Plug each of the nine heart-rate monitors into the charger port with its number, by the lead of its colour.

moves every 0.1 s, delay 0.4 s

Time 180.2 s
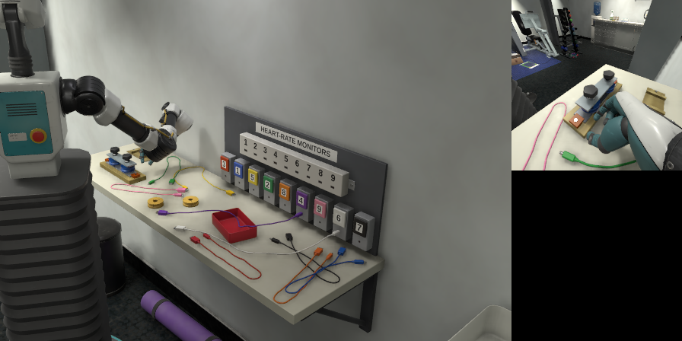C524 R391726778473584454414500551013t515527624i516567625m507543574r490540567l479539560e416681712

R508508483
R514513472500501500500
R517517466
R514518470500501500500
R509520480
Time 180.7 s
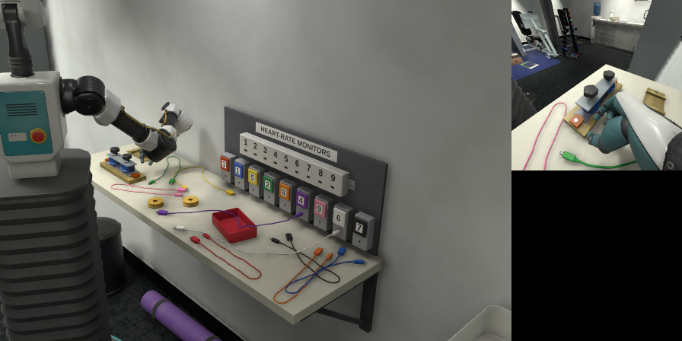C524 R391726778473585454414500551013t515527624i516567625m507543574r490540567l479539560e416681711

R503519491
R500518498
R499513500
hold
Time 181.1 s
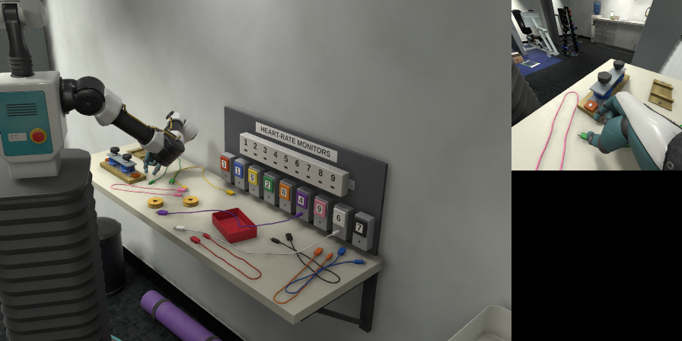C524 R396732767473585454414500551013t515527624i516567625m507543574r490540567l479539560e425680700

hold
hold
Rt499504500i500497500
R499498499t499504500
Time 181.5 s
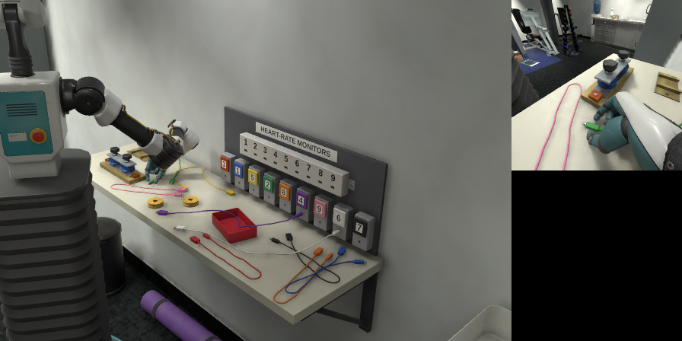C524 R398740764472584454414500552013t515527624i516567625m507543574r490540567l479539560e423683699

Rt499504500i500496500
Rt499504500i500496500
Rt499504500i500496500
Rt499504500i500496500
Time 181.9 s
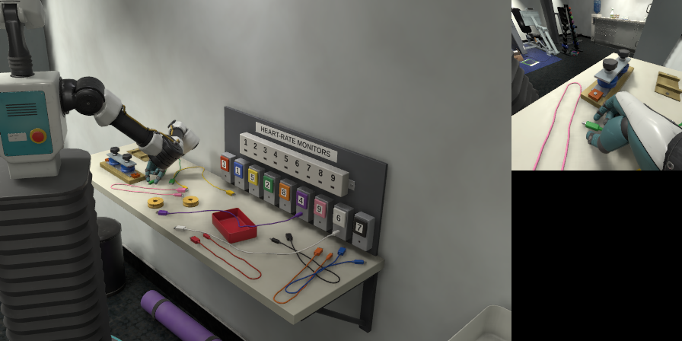C524 R398740764473585454414500552012t516528624i516566625m507543574r490540567l479539560e423683699

Rt499504500i500496500
Rt499504500i500496500
Rt499501500i500499500r500500499
Rt501513495i502488495m500500499r500500498l500500498
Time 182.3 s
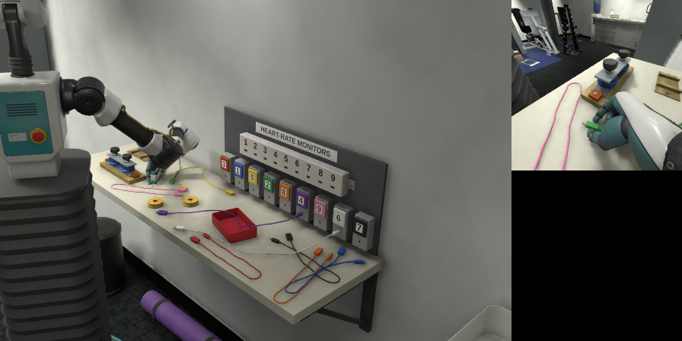C524 R398740764473585454414500552005t516533624i516561625m507543574r490540567l479539560e423683699

Rt502524490i504477490m500500497r500500497l501500497
Rt502524490i504478490r500500497
Rt501514495i501486495m500500497r500500497l501501497
Rt502512496m500500497r500500497
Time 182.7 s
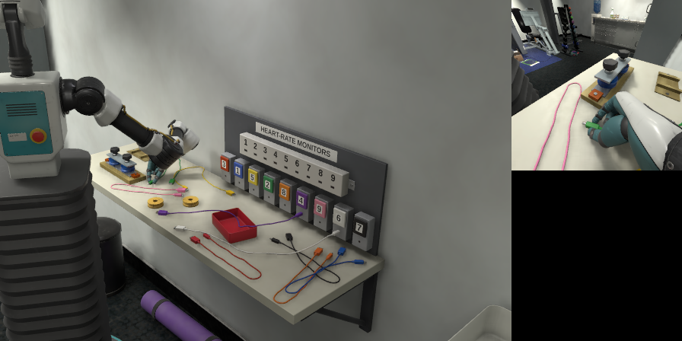C524 R398740764473585454414500552002t516535625i516559626m507543574r490540566l479539560e423683699

Rt503512496i500487495m500500497r500500497l500500498
Rt502509497i501490496l500500499
Rt500503499i501496499m500500501r500500501
Rt499499500i500501500m500500502l500500501
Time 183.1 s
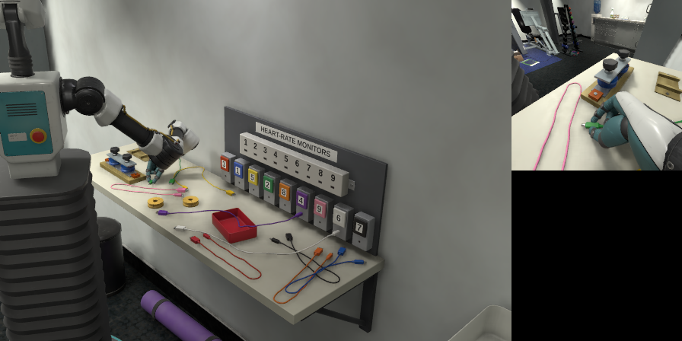C524 R398740764473585454414500552000t514537624i518558625m507544571r490540563l479539557e423683699

Rt500497500i501503500
Rt499496500i500504500
Ri500503500
Ri500501500
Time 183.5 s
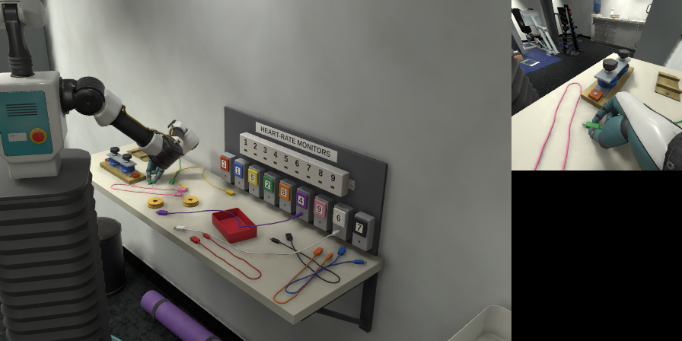C524 R398740764473585454414500552000t515536624i516559625m507544568r490540561l479540555e423683699

hold
hold
R499498499t500498500
R499497499
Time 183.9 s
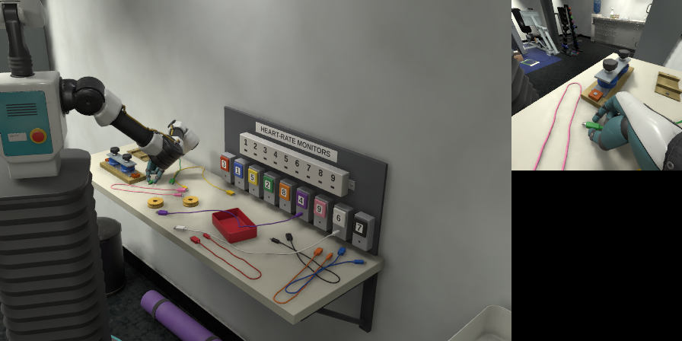C524 R398740764473585454414500552005t515533624i516563625m507544570r490540562l479540556e423683699

hold
Ri499501500m500500502r500500502l500500502
hold
Rm499500502r500500502
Rt500499501m499500502r500500502l500500502
Rt501503501i500495500m500500503r500500502l501499502
Rt501504500m500500502
Rt500506500i500495500
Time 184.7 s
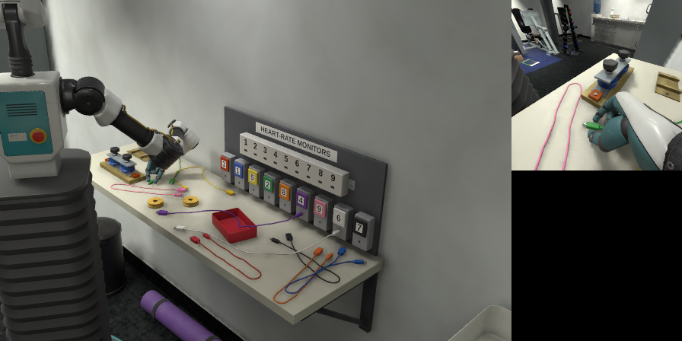C524 R398740764473585454414500552007t514531624i516563625m507544572r490540564l478540558e423682699

Rt500505500i500495500
Rt500501500i500498500
Rt501512495i502487495m500500498r500500499l500500499
Rt503524490i505476489m500500497r500500497l500500497
Rt504531485i506470484m500500497
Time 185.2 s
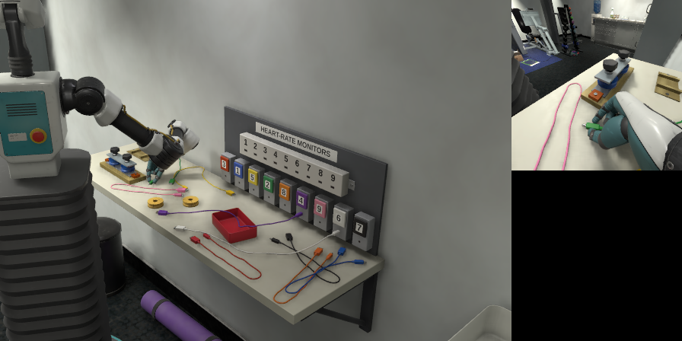C524 R398740764473585454414500552002t515534625i516559626m506543574r490540566l479539560e423682699

Ri506472485m500500497r500500497l501500497
Rt504531485i506471484m500500497r500500497l501501497
Rm500500497r500500497
Rt504530486m500500497r500500497l500500498
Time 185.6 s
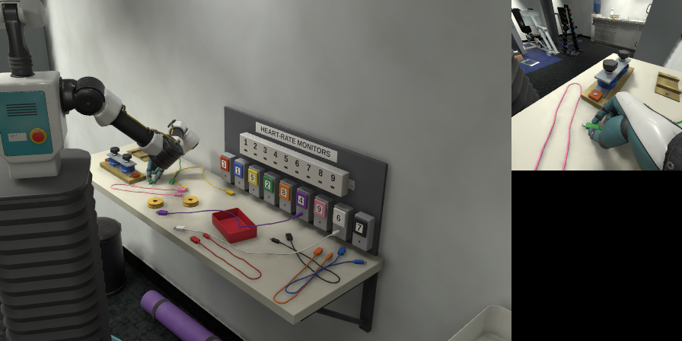C524 R398740764473585454414500552000t515536624i516557625m506544573r490540565l479539558e423682699

Rm500500497r500500497l500500498
R499496500501500500500
R499485501502498500500m500500497r500501498l500501498
R499471501502494500500
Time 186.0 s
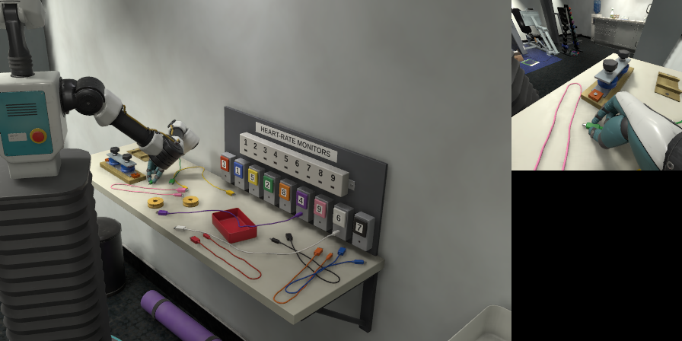C524 R398740764473585454414500552000t515537624i516557625m506544569r490540561l479540555e423682699

R499456502503491501500
R499448503504489501500m500501498r499501499l500501499
R499442503505489500500
R499440502506489500500
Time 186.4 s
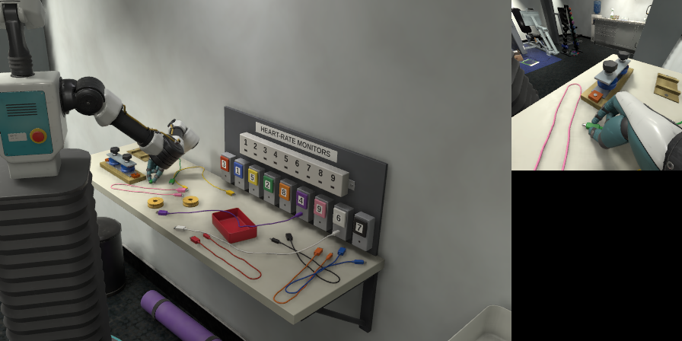C524 R398738764473585455414499551000t515536624i516557625m506544566r491540558l479540552e424682699

R500439501505490500500r500502499l500501500
R500440500504491500500
R500439498503493500500
R501439497503494500500
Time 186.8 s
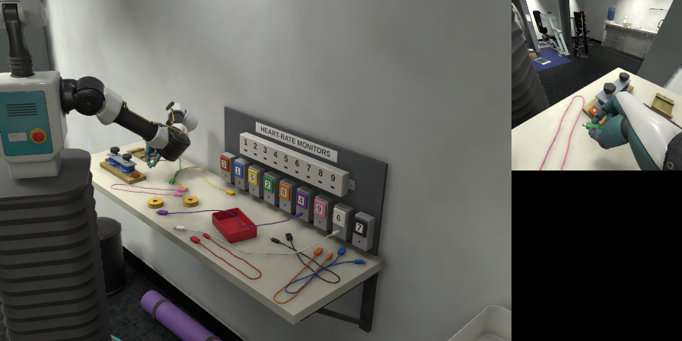C524 R398719766479588457408497538000t515536624i516557625m506545563r490541557l478541551e430674701

R501440496503496501500
R500441496502497503500
R499440496502498504500
R498440497503499505500
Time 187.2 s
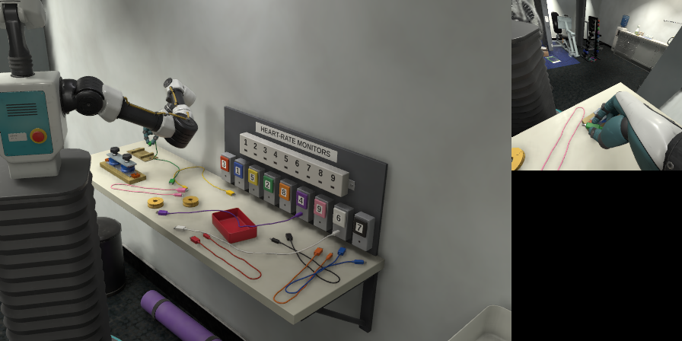C524 R399696766484590460404495526000t515536624i516557625m506545563r490543556l478542551e437662703

R496440498504499506500
R496439498504499507500
R497441499506500508500
R498441500508501508500
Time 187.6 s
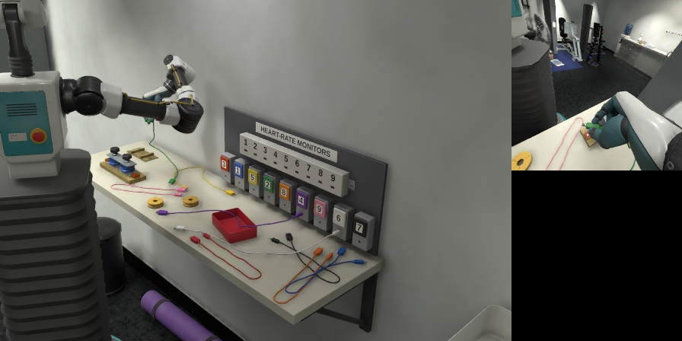C524 R399672765484591463403491521000t515536624i516557625m506545563r490543556l478542551e443649705

R500440500511501508500
R501441501512501508500
R502441501514501508500
R502444501514501508500t505531486
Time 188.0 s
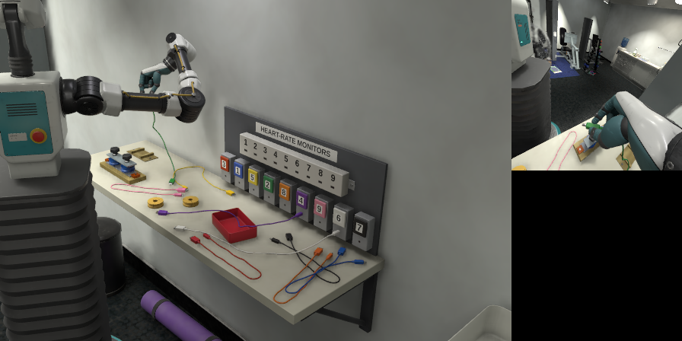C524 R398648765476592469404482519000t515536624i516556625m506545563r490543556l478542551e444641706

R502454500512501507500
R501466499509501505500
R500481499505501503500
hold
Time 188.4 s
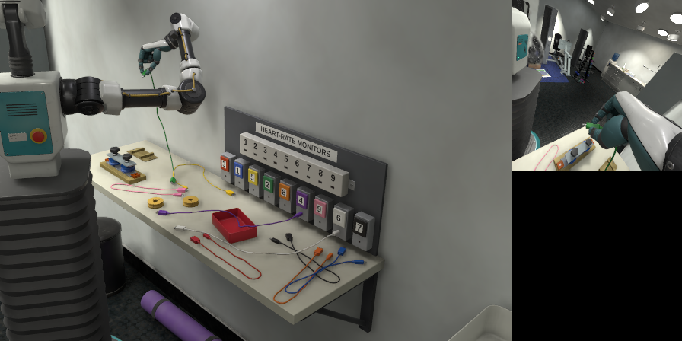C524 R399625766466593485407468516000t515536624i516556625m506545563r490543556l478542551e444635709

R499498500
hold
hold
hold
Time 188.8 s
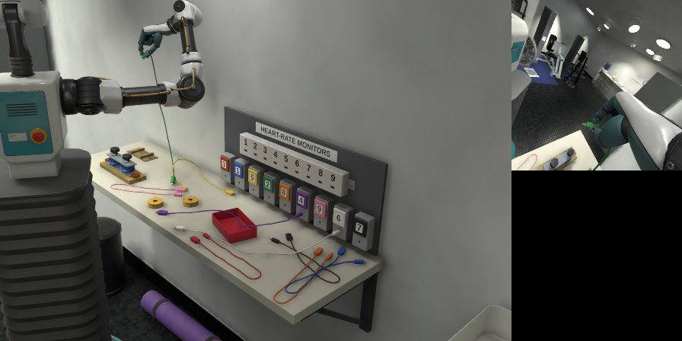C524 R399611766459591498409460513000t515536624i516557625m506545563r490543556l478542551e443632711

hold
hold
hold
R499498499
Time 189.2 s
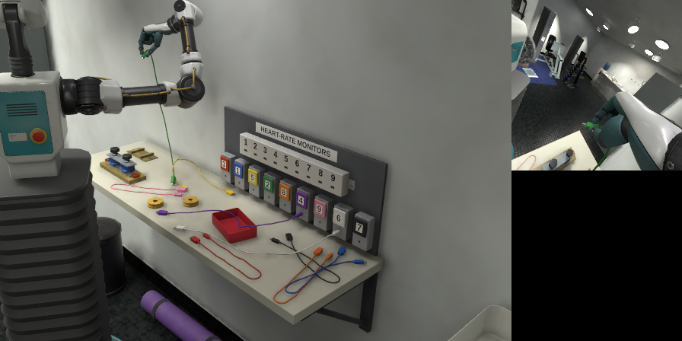C524 R400611766459591498410459513000t515536624i516556625m506545563r490543556l478542551e443632711

R500498498
R501497498
R502497497499501500500
R503496496
R504496495499501500500
R505495495499501499500
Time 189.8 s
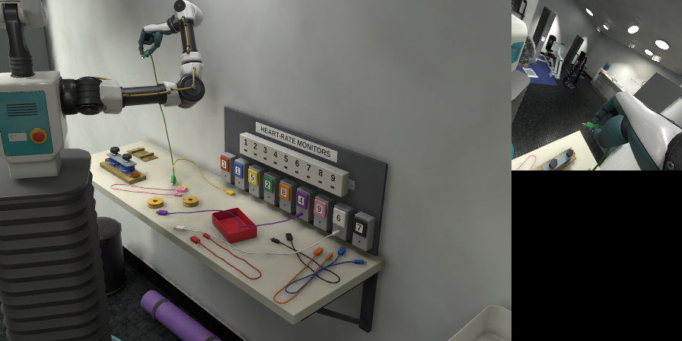C524 R400611766459591498410459513000t515536624i516556625m506545563r490543556l478542551e443632711

R506494495498502499500
R507493494
R507493494499501500500
R507492493499502500500
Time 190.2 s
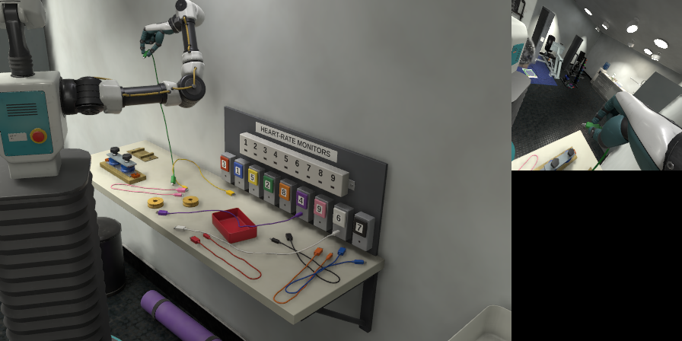C524 R401610765459591498410459514000t515536624i516556625m506545563r490543556l478542551e444630709

R508491493498502500500
R508490492499502501500
R508488492
R508486491500501502500
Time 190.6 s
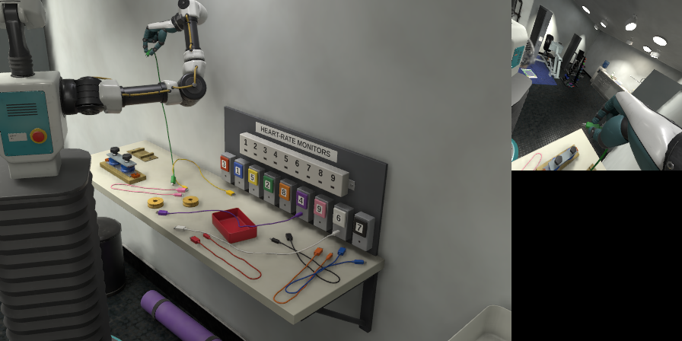C524 R405608763459591497410460517000t516536624i516556625m506545563r490543556l478542551e445629707

R508484491501501503500
R508483492502501504500
R508482492503500504500
R506482492503500504500
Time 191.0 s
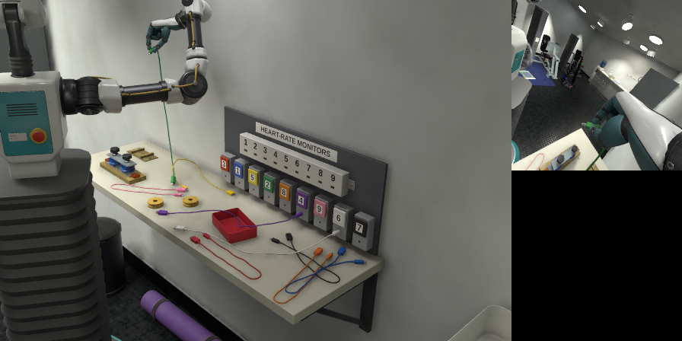C524 R408605760458591497411460520000t516536624i516556625m506545563r490543556l478542551e447626704

R505483493503500505500
R505483493503500505500
R504484494503499505500
R503485494503499504500
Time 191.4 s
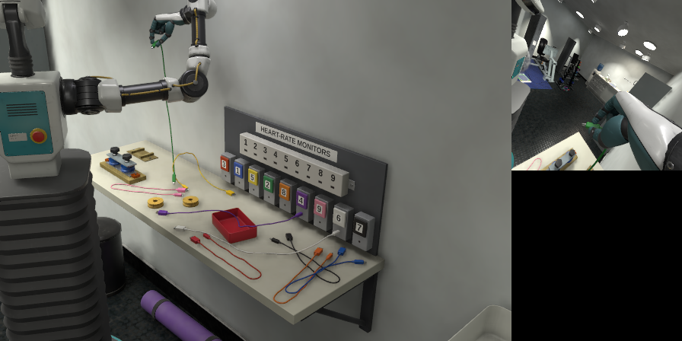C524 R412598757454589499413455520000t516536624i516556625m506545563r490543556l478542551e447624703

R502486495503499504500
R502487495503499504500
R502488496503499504500
R501489496502499504500
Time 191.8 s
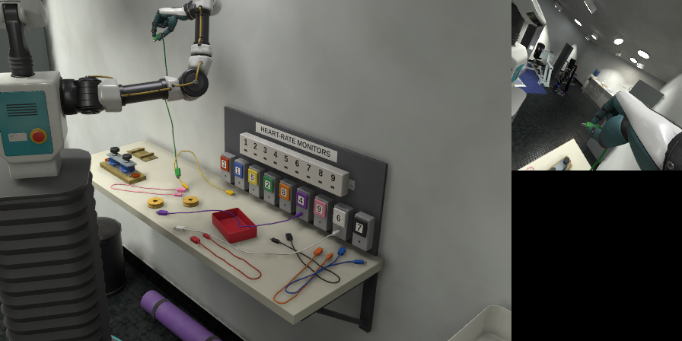C524 R414593754449586502416449518000t516536624i516556625m506545563r490543556l478542551e448623702

R501491497502499503500
R500493498
R500495498501500501500
R499497499
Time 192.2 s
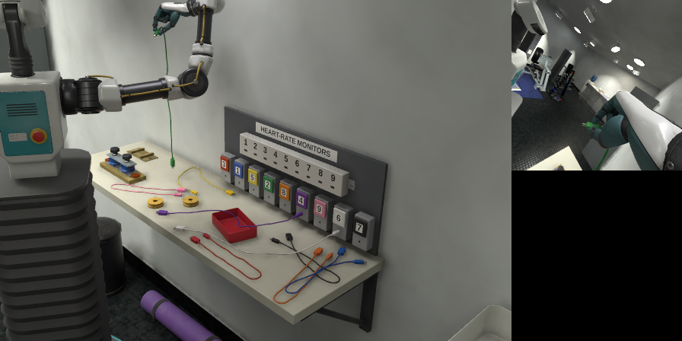C524 R416587752443582506419443514000t516536624i516556625m506545563r490543556l478542551e447622703

hold
hold
hold
hold
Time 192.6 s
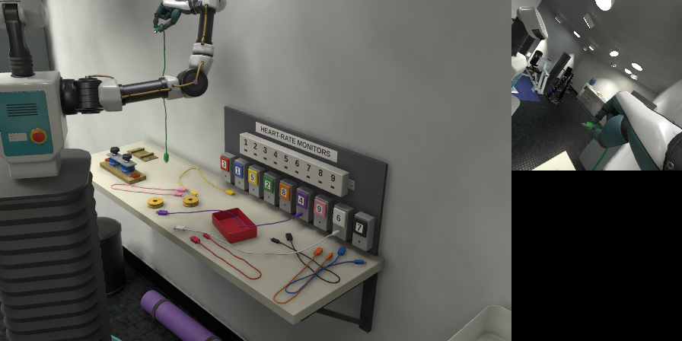C524 R416584751440580507421440512000t516536624i516556625m506545563r490543556l478542551e447622703

hold
hold
hold
hold
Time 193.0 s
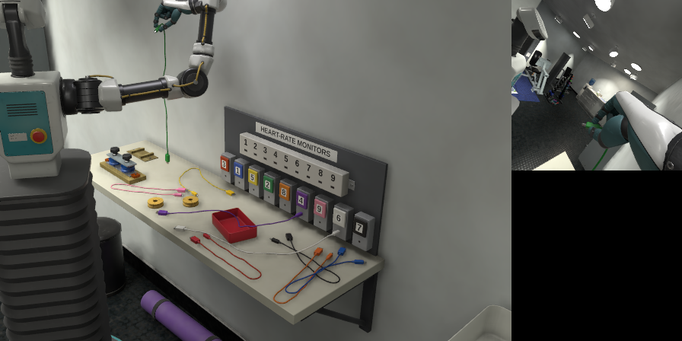C524 R417584751440580507421440512000t516536624i516556625m506545563r490543556l478542551e447622703

R497499498
R495499497499499499500
R493499494499499498500
R491498492499499497500
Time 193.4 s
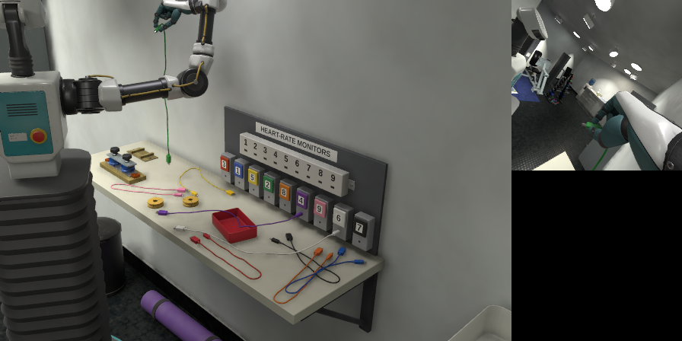C524 R417584751440580507421440512000t516536624i516556625m506545563r490543556l478542551e447622703

R489498489499499496500
R486498487499498496500
R483499485499497495500
R481500484500497494500
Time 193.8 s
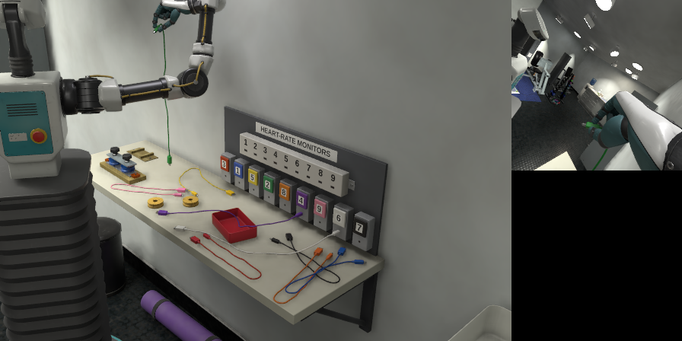C524 R416584750441581506420441512000t516536624i516556625m506545563r490543556l478542551e447622703

R479500483500498493500
R478501482500498492500
R478501482500497492500
R478501483501497493500
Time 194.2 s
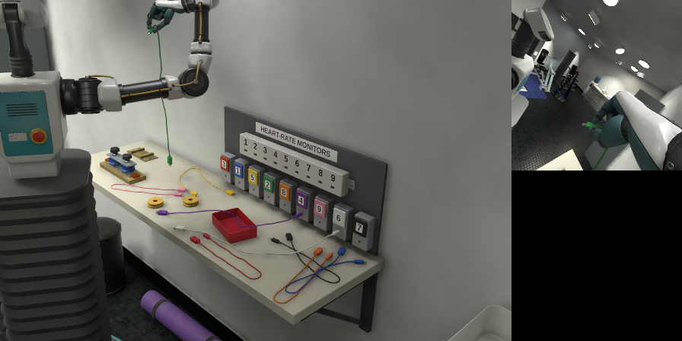C524 R411585745446584503417446511000t516536624i516556625m506545563r490543556l478542551e448621700

R479501483501497493500
R479501483501497492500
R479501484500497492500
R480501486501498493500
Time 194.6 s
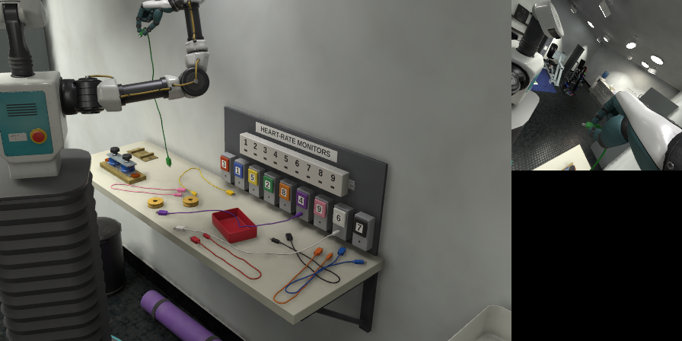C524 R403586738455589502411455508000t516536624i516556625m506545563r490543556l478542551e449620698

R482502488501498495500
R485501491502498496500
R488501493502498496500
R491501495
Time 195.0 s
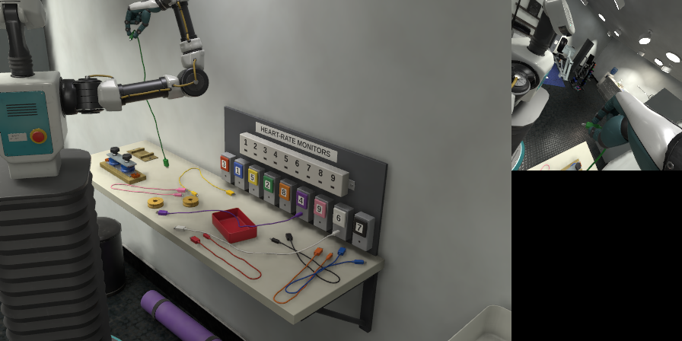C524 R396587731465594501407465503000t516536624i516556625m506545563r490543556l478542551e448621701

R493501497500499498500
R495500498
hold
hold
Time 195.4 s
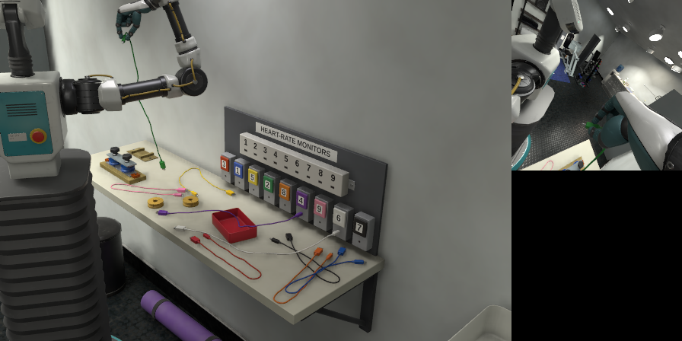C524 R390588727471596503404471500000t516536624i516556625m506545563r490543556l478542551e446621705

hold
hold
hold
R499498501500500499500
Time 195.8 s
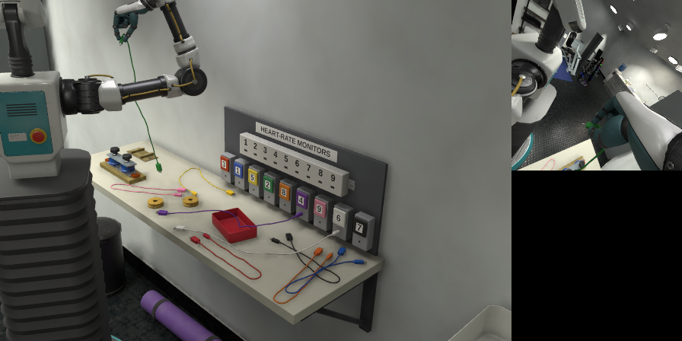C524 R389589726473596503404473499000t516536624i516556625m506545563r490543556l478542551e446621705

hold
hold
hold
hold
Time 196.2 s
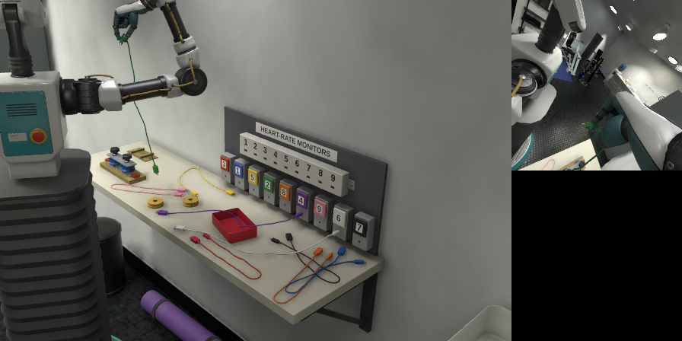C524 R389589726473596502404473499000t516536624i516556625m506545563r490543556l478542551e446621705

B500500499
B500501492
B501501481
B502502468
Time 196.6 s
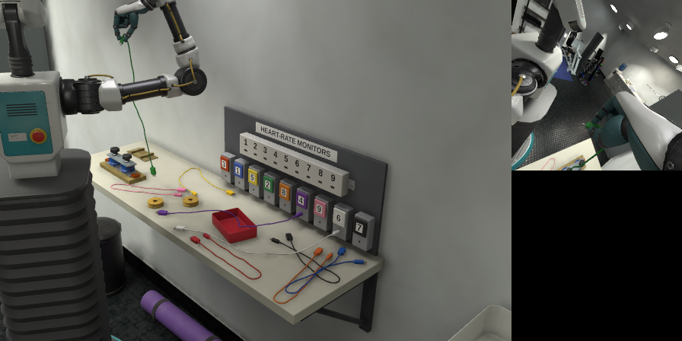C524 R389589726474596502404474499000t516536624i516556625m506545563r490543556l478542551e446621706

B503503456
B504505446
B505505437
B505505430
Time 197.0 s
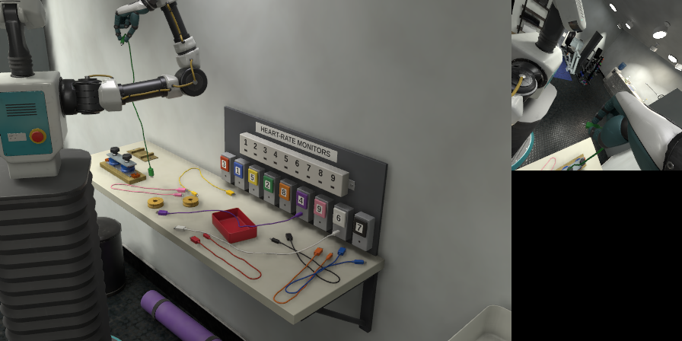C524 R390589725474596503404474502000t516536624i516556625m506545563r490543556l478542551e447621704

B505506424
B506506418
B506506418
B506506419
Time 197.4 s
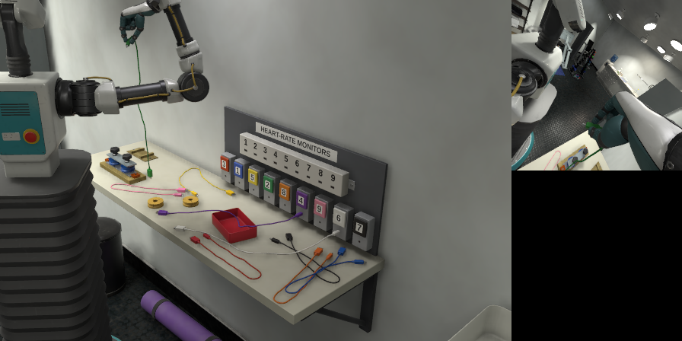C524 R397589717474596506405473513000t516536624i516556625m506545563r490543556l478542551e450621687

B505506420
B505506424
B505505430
B505505438
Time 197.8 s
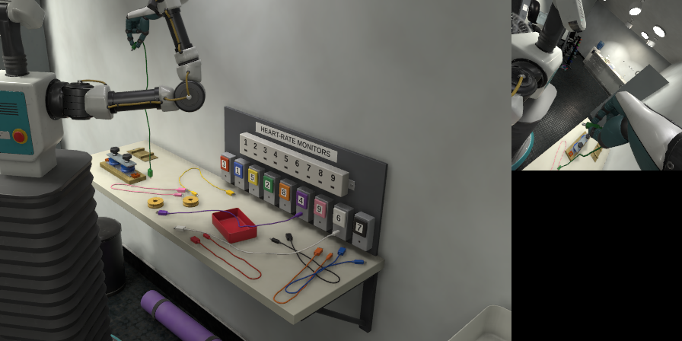C524 R406589700476596513411473536000t516536624i516556625m506545563r490543556l478542551e450621660

B504504449
B503503458
R499498502 B502502470
B501501482
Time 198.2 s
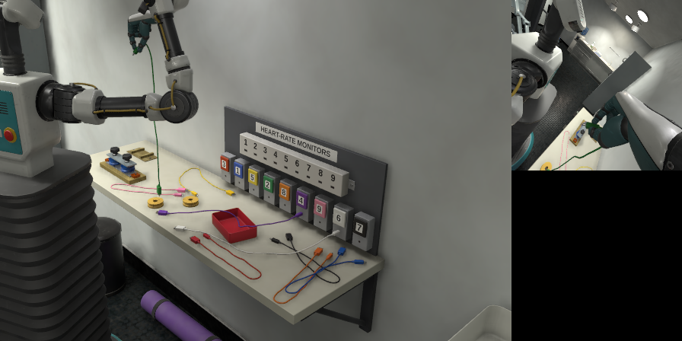C524 R410589684480596517421473555000t516536624i516556625m506545563r490543556l478542551e445621635

hold
hold
hold
hold
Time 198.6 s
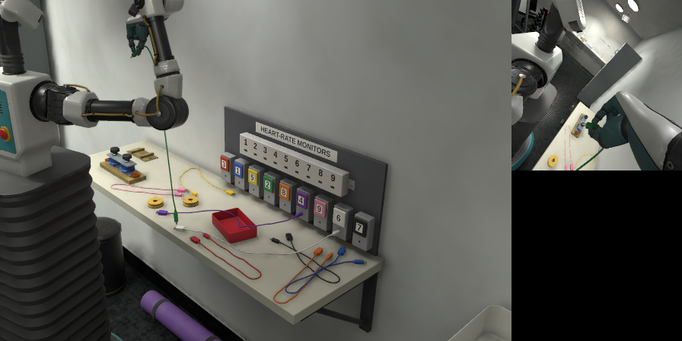C524 R411589675482596520428474565000t516536624i516556625m506545563r490543556l478542551e439621621

hold
hold
hold
hold
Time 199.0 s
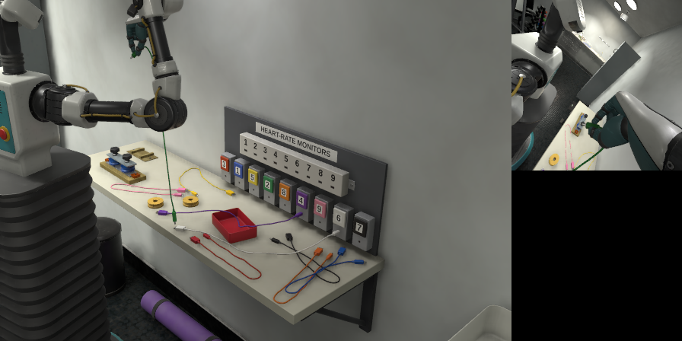C524 R411589673482596520429473565000t516536624i516556625m506545563r490543556l478542551e439621620

hold
hold
hold
hold
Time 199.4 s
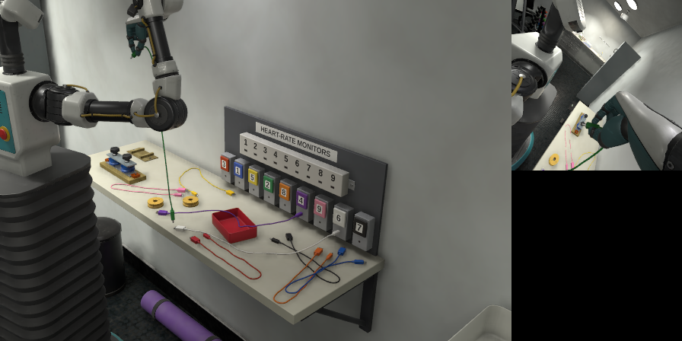C524 R411589674482596520429474565000t516536624i516556625m506545563r490543556l478542551e439621620

hold
hold
hold
hold
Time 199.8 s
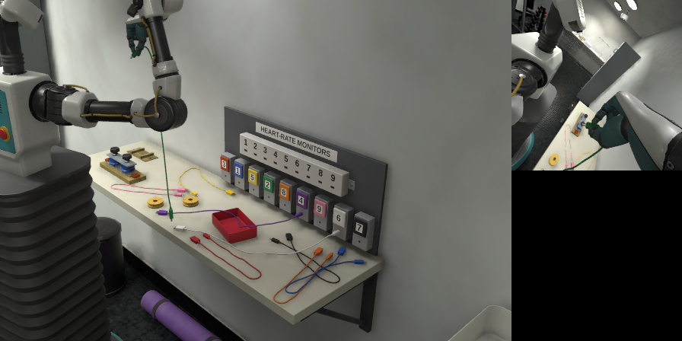C524 R411589673482596520429474565000t516536624i516556625m506545563r490543556l478542551e439621620

hold
hold
hold
R498498503500499500500
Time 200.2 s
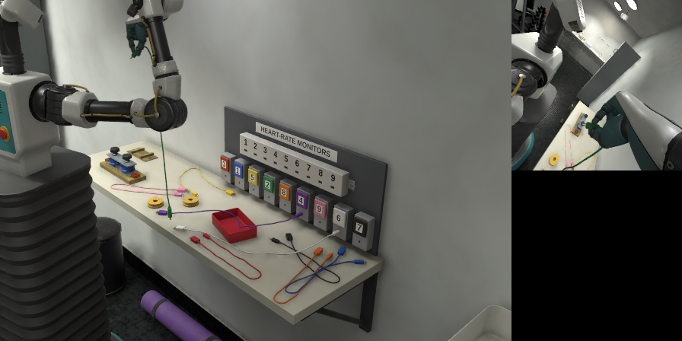C524 R411589674482596520429474565000t516536624i516556625m506545563r490543556l478542551e439621620

R496498504
R494498508501497500500
R492498511501496500500
R491498515501494500500
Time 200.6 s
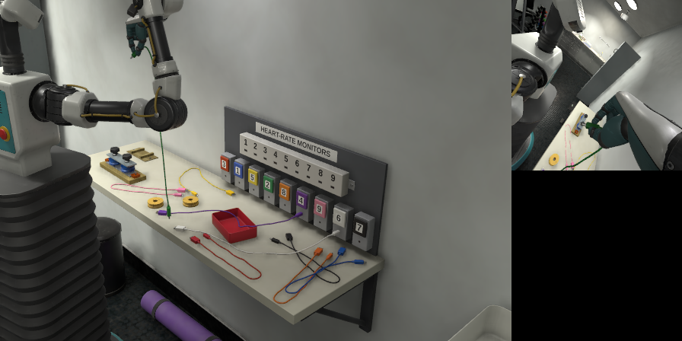C524 R411589674482596520429474565000t516536624i516556625m506545563r490543556l478542551e439621620

R490498516501493501500
R489498514502492502500
R488498510502492502500
R487498506502490503500
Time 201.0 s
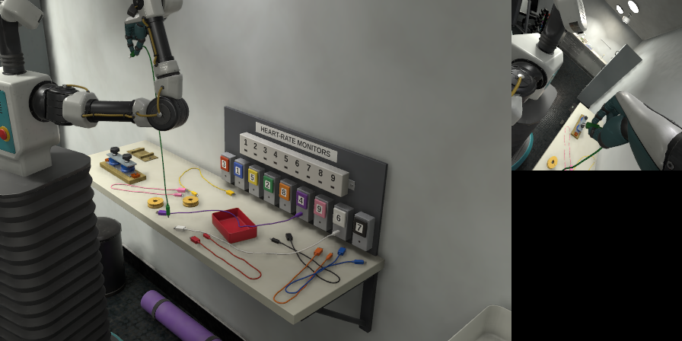C524 R409589676482596520427473563000t516536624i516556625m506545563r490543556l478542551e440621624

R486498505502489504500
R483498509503487505500
R481497516503487506500
R477497527502485507500
